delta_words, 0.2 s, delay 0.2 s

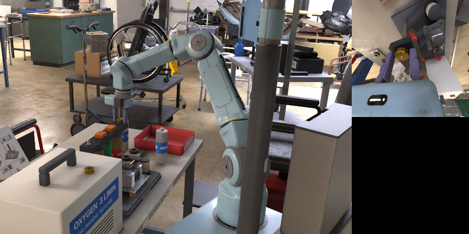R -179 494 1392, 0 100 -1, 88 -1 -48, 35. Base. Camera 735, 1 32 95, 100 -4 0

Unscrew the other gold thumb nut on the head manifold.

R left 12 near 9 cw 49 B500500500
